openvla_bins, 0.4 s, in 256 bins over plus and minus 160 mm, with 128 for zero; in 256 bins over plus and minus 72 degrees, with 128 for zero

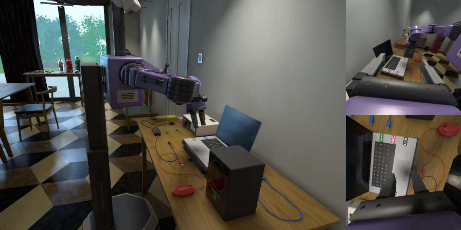R 140 49 1043, 20 97 10, -79 22 -57, 42. L 3 -232 1356, 48 37 -80, -88 16 -45, 94. Base. Camera 585, 3 -95 -31

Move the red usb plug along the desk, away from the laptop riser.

77 191 137 112 150 133 115 128 128 128 128 128 128 255 128 128 128
